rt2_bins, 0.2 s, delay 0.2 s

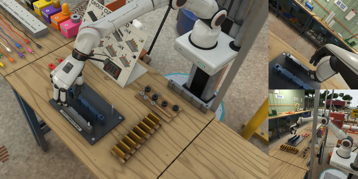R 903 -61 125, 5 0 -100, 99 14 5, 28, tips 21 42 176, 34 91 178, 9 91 177, -14 57 94, -31 55 85. Base. Camera 1188 580 1011, -46 -45 -77, -75 65 7

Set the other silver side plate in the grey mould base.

0 128 127 128 128 128 128 203 128 128 128 128 128 128 128 128 128 128 128 128 128 128 128 121 92 135
